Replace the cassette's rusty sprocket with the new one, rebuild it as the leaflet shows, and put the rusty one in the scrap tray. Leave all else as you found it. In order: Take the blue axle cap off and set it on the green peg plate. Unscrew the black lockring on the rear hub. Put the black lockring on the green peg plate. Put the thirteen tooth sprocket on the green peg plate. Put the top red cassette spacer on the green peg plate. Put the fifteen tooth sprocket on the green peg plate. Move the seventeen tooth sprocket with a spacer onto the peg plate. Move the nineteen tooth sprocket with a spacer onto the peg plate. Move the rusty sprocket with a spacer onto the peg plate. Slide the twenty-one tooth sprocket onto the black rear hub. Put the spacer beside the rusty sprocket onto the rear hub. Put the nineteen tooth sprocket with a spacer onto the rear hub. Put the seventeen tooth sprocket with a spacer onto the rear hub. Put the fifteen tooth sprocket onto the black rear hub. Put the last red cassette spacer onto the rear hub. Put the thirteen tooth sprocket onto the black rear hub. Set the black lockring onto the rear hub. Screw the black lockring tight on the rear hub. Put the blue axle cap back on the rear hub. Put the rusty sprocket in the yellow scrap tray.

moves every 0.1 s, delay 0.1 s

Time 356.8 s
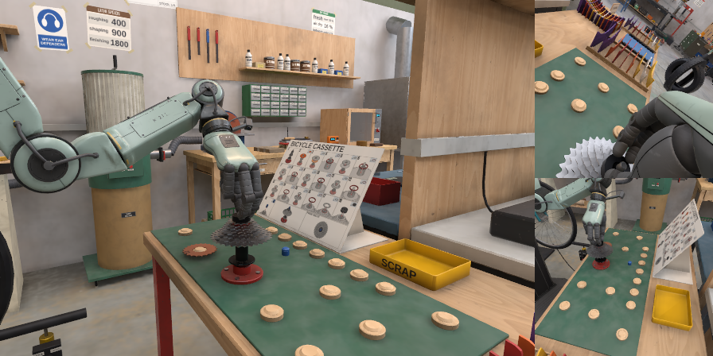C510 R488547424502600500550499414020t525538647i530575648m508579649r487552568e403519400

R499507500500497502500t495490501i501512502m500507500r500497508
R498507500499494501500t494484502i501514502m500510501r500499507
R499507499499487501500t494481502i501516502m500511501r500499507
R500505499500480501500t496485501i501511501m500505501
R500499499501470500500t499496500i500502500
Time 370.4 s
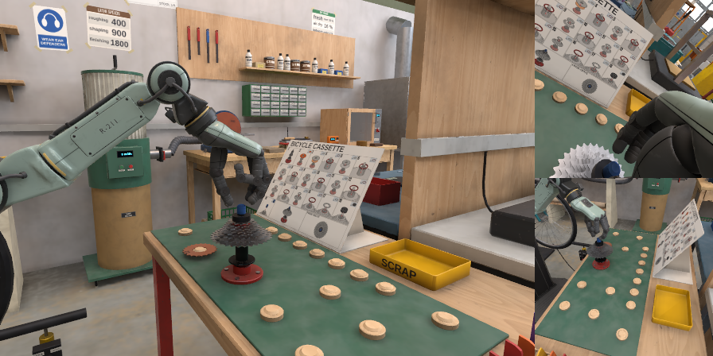C510 R487540423505600502593494537030t520532648i531581650m509580649r487548577e388527381

Rr500500502
Rt500496501i499507501m499496498
Rt499482503i496521503m498482484
Rt500471502i494530502m498475464
Rt500463498i492533497m500480452
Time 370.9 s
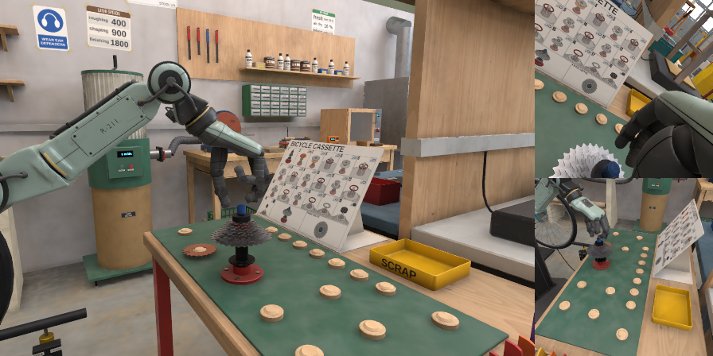C510 R487540423505600502593494537049t519514651i527602653m507561630r487548579e388527381

Rt500473496i493523495m501492461
Ri495512496m501498482
Rm501499493
Rm500500497
hold
hold
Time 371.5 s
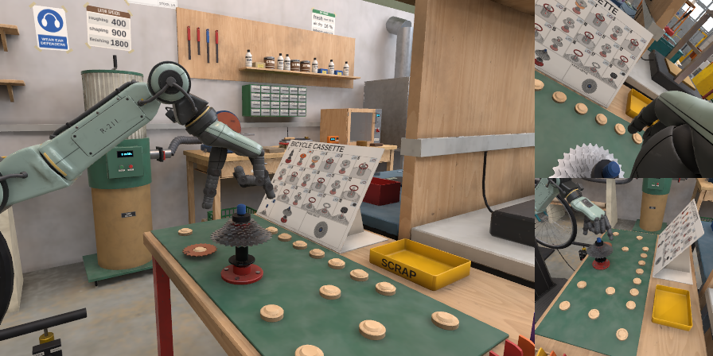C510 R487540423505600502593494537083t519487647i520625648m508552590r487548579e388527381

R498495501t501502501i500491502
R496490504t501506501i500488502
R491491510t500509501i499486501
R484495517t500511501i500489500
R477499525499500501500t500509500i500490500
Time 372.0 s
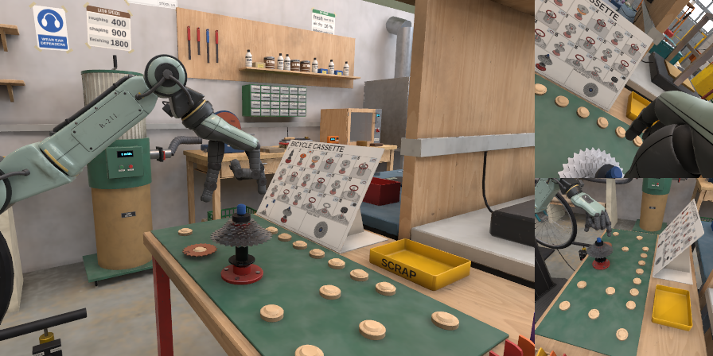C510 R484537426505600502593494537069t520494649i519610650m507552590r487548579e388527381

R472502530t500506499i500495500
R469506532500500501500t500504499i500495500
R469512532500499502500t500507500i500495500
R472520531500499502500t500509500
R475528527500500502500t500499500i500499500
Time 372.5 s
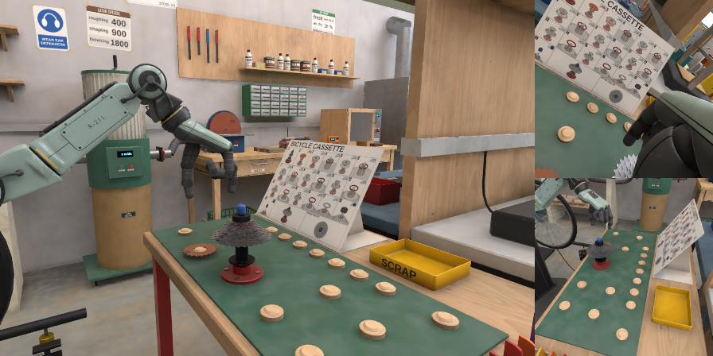C510 R467542445503600501593497537049t520508649i520599650m507552590r487548579e380528383

R480535521t500503500i500493500m500500498r500500499
R485540516500500501500t500500499i500499500m501500500r500500501
R491542510t500503500r500500501
R496540505500499501500t500504500m500500501
R498534501t500506500i500496500m500500499r500500499
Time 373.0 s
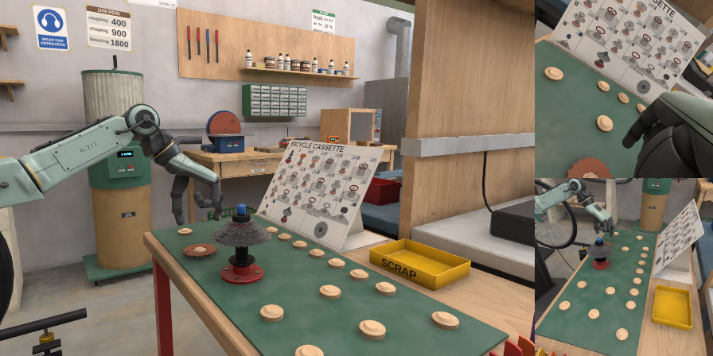C510 R459564453501600500593499537046t520510649i520598650m508552590r487548580e374529379

R500526500501500501500t500511499i501489499m500500496r500500496
R500518499t500501500i500501500m499500500r499500500
R500512499m500500502r500500502
R500506500m500500502r500500502
hold
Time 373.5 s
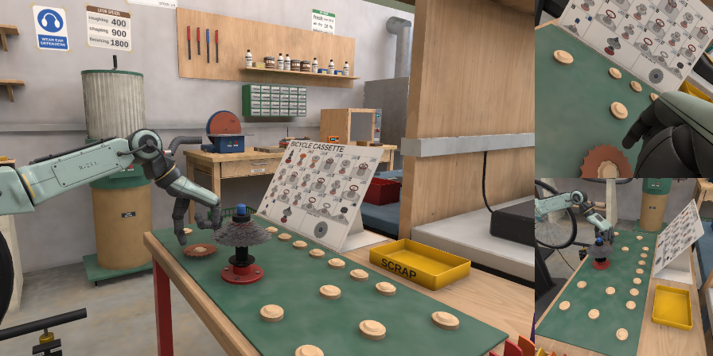C510 R459573453500600500593500537041t520515649i520597650m508552589r486548580e372529378

Ri500501500
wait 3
R500505499
R501509499
R501509500
R501507500
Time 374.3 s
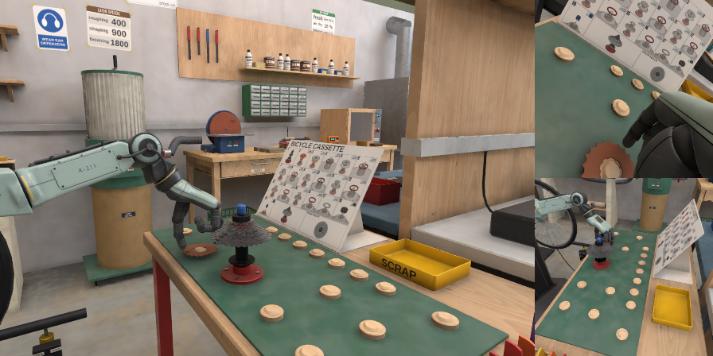C510 R459576453500600500593500537043t520513649i520598650m508552590r486548580e372529377

R500506500
R500505500
Rt500501500
R499504499t500501500
Rt500502500i500498500
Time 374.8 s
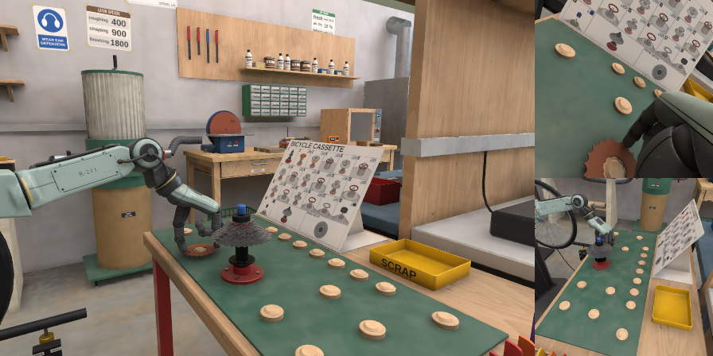C510 R460578453500600501593500537043t520514649i520598650m508552590r486548580e372529377

R500504500t500505500i500495500
Rt500509500i500491500
Rt500512500i500488500
Rt500512500i500495500
Rt501503500i501497500
Rt501510499i502489499m500500498r500500498
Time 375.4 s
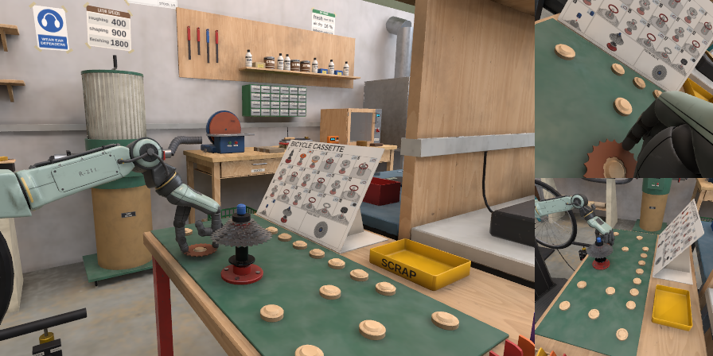C510 R460577453500600501593500537038t519516649i519594650m508552589r486548580e372529377

R500504499t502517497i503482497m500500496r500500496
R499501499t502520497i503479497
R499496499m500500496r500500496
R500490500t501520497m500500496r500500497
R500483500m500500496r500500497
R500475500i502480496m500500496r500501497
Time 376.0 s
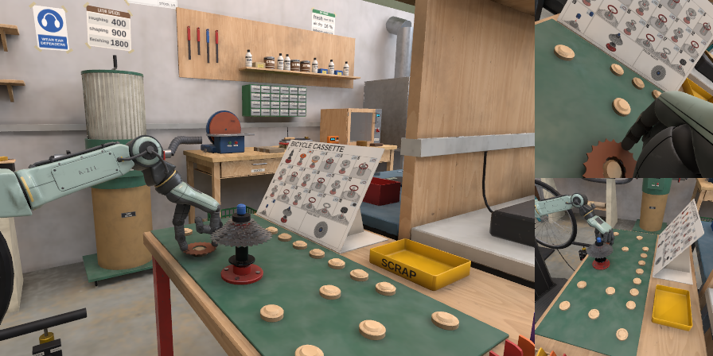C510 R460575453500600500593500537038t520516649i520593650m508552583r486548574e372529377

R501466500500501500500
R504457499m500500496r500501497
R508452498499501500500
R517452495499501501500m500501497r500501497
R525456491499501501500
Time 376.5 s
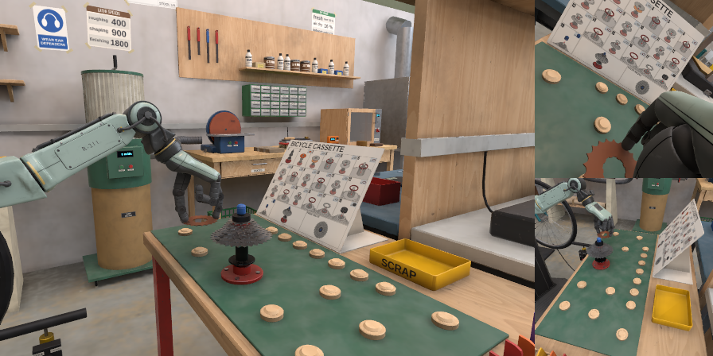C510 R462553452501600500593499536038t519516649i520593650m508552577r486550569e379528383

R535464489500502500500
R542473487r500501499
R546483484
R548491483499501500500
R549496483499502500500
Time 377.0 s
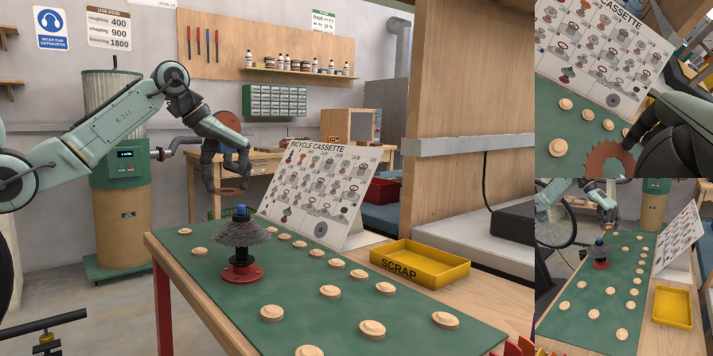C510 R484538445500600500594500534038t519516649i520593650m508553576r486551567e397524391

R549499484
R550500484500502499500
R550499483
R549499483
R549500483500502499500
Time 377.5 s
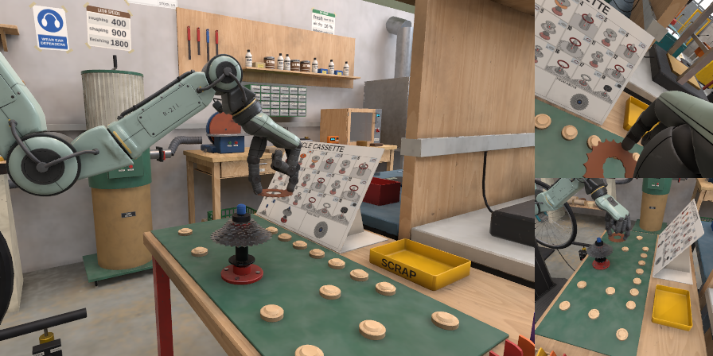C510 R511537435499600500595501531038t519516649i520593650m508553576r486551567e415516392

R549502484
R549505484
R547514485501502498500
R542523487
R532532489500501498500
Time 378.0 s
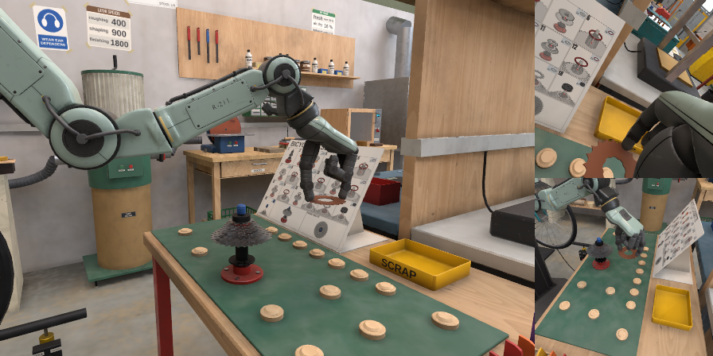C510 R538542426498600500596501529038t519516649i520593650m508553576r486551567e433504390

R522538492500501498500
R512537497
R506531499500501498500
R502523500
R500515501500501499500
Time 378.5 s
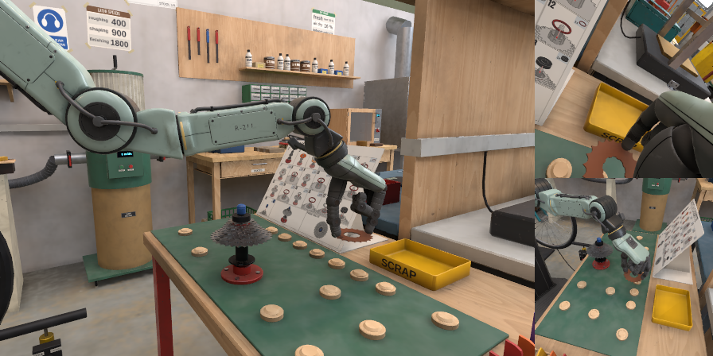C510 R547558423499600500596501528038t519516649i520593650m508553576r486551567e437501390

R499507501
R499502501
hold
hold
B501500500
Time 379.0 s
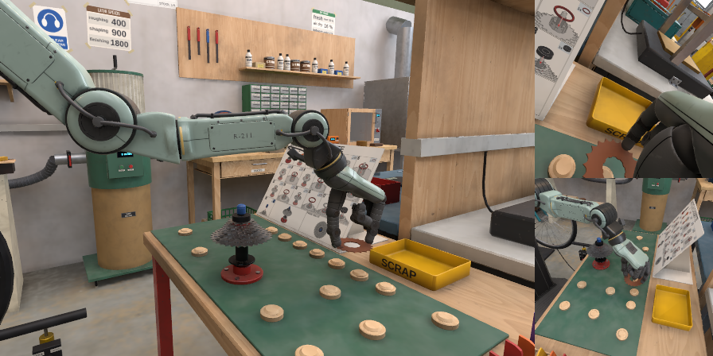C510 R548562423500600500596500527038t519516649i520593650m508553576r486551567e436501390

B507500500
B519500500
B531500500
B541500500
B548500500
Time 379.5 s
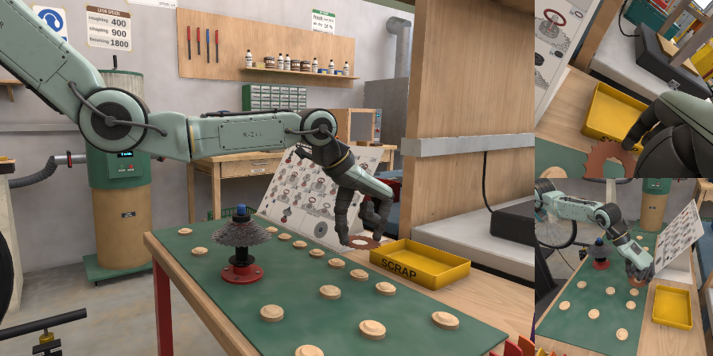C510 R557562426500600500596500527038t519516649i520593650m508553576r486551567e448501393

B552500500
B551500500
B545500500
B537500500
B527500500
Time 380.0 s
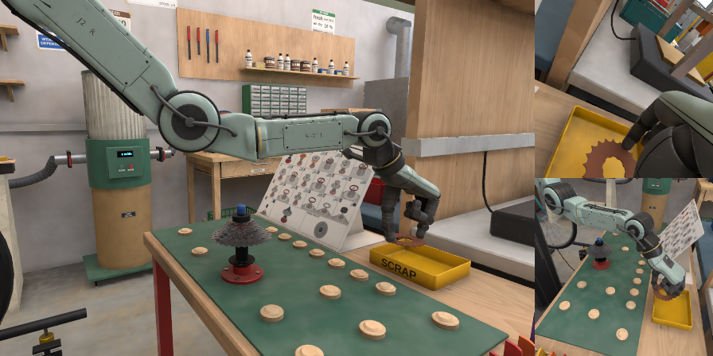C510 R583563433500600500596500527038t519516649i520593650m508553576r486551567e473501401

B514500500
hold
hold
hold
hold
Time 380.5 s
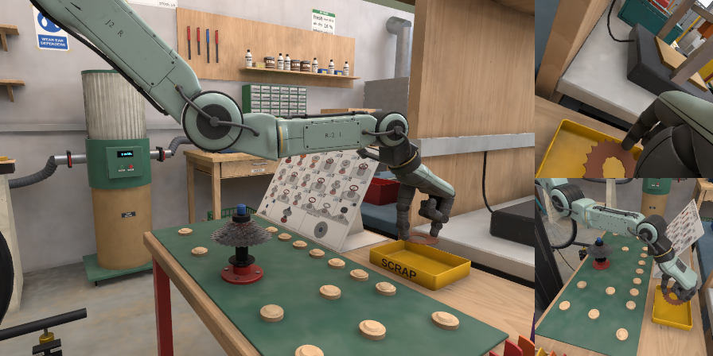C510 R588562435500600500596500527038t519516649i520593650m508553576r486551567e477501402

hold
hold
hold
R499499500
R500506501
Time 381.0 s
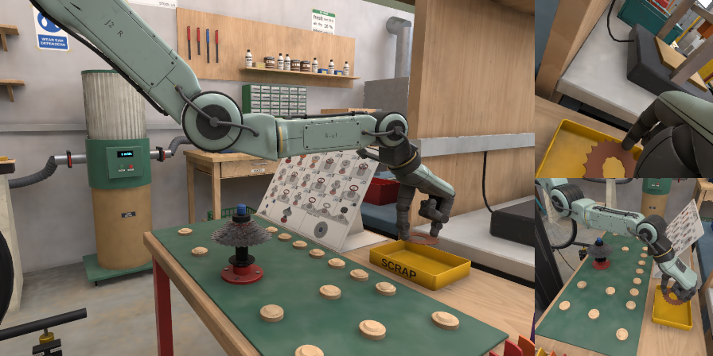C510 R588562435500600500596500527038t519516649i520593650m508553576r486551567e477501402

R501514501
R501522501
R501526501
R500525501
R500520500
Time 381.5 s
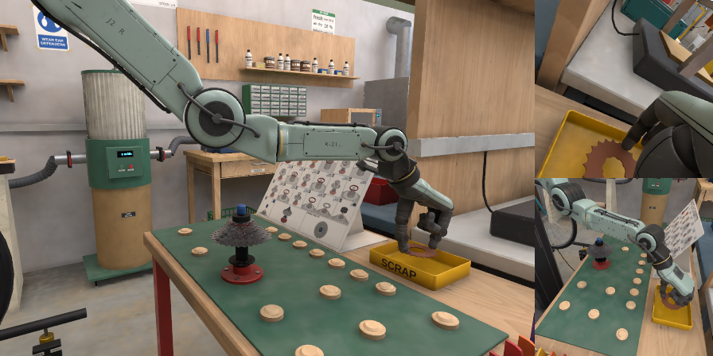C510 R588573435499600500596501527038t519516649i520593650m508553576r486551567e479499402

R499514500
R500509500
R500507500
R500506500
hold
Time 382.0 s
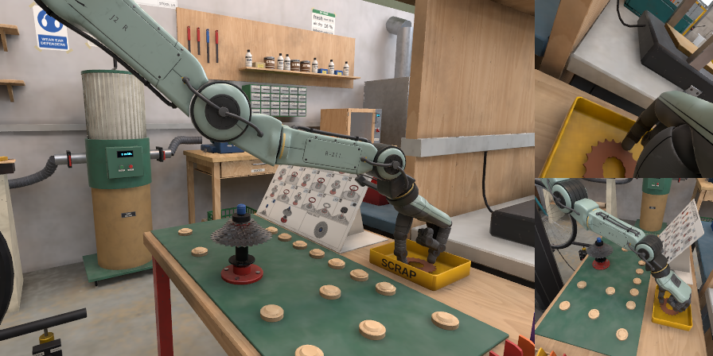C510 R588580435500600500596500527038t519516649i520593650m508553576r486551567e481497403

R500501500
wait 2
Rt502518498i502482497m500500501r500500501
Rt501510499i501492499m500499506r500498505
Rt501500500i500503500m500501509r500497508
R500499500t500496500i500506500m500501509r500499507
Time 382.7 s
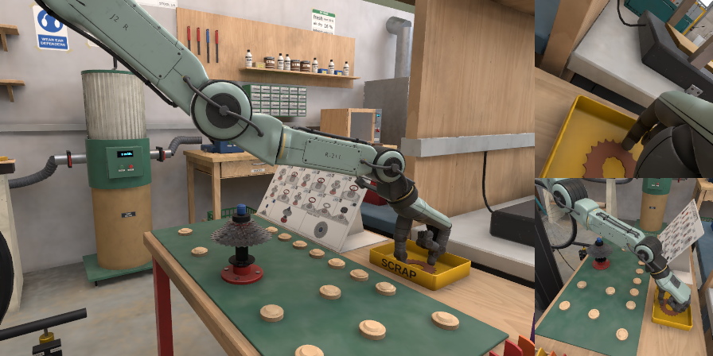C510 R588580435500600500596500527038t519516649i520593650m508553580r486550570e481497403

R500493500i500507500m500500507r500499507
R500485500m500499505r500500505
R499474500t500499500i500501500
R498465500t500498500i500501500
R493463498t500495500i500504500
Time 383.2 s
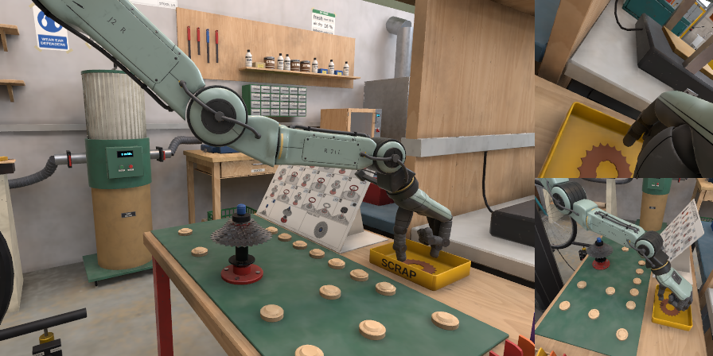C510 R588572435500600500596500527045t519512649i520600650m508553590r486549579e477501402

R488462496t500492500i500508500
R482464495t500490500i500510500
R477466494t500489500i500510500
R476470493i500507500
R478474493
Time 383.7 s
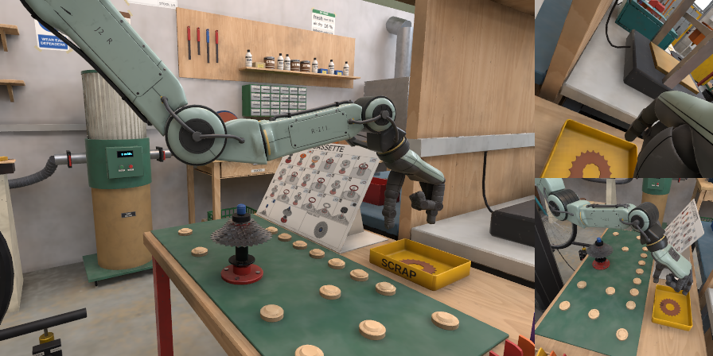C510 R579552433501600500596499527065t519499649i519613650m508553590r486549579e467509399

R483479495
R488486496
R493492498
R497496499
hold
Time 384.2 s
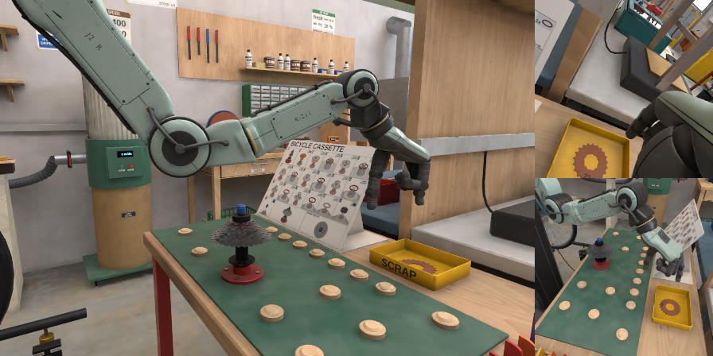C510 R571543431501600500596499527068t519497649i519615650m508553590r486549579e464512398

hold
hold
hold
hold
hold
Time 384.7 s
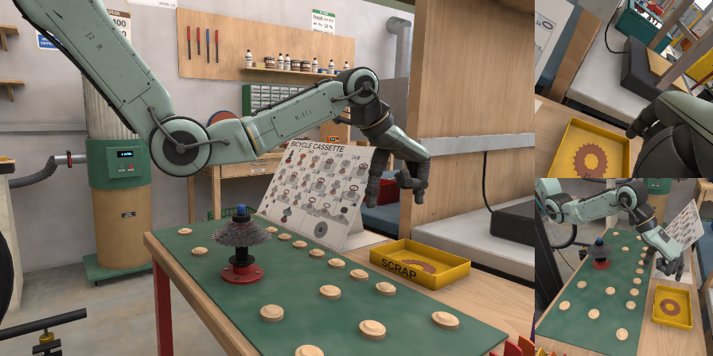C510 R571543430500600500596500527068t519497649i519615650m508553590r486549579e464512398

hold
hold
hold
hold
hold
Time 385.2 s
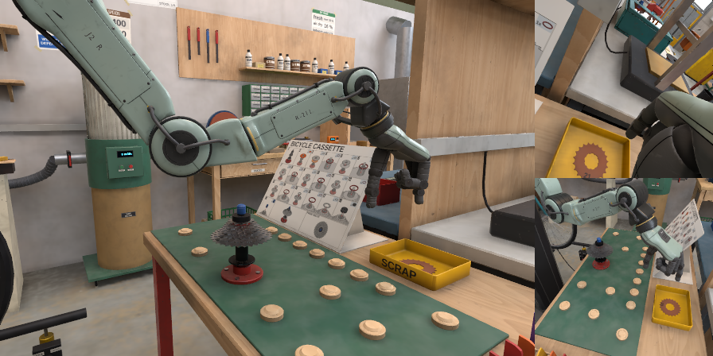C510 R571543430500600500596500527068t519497649i519615650m508553590r486549579e464512398

done
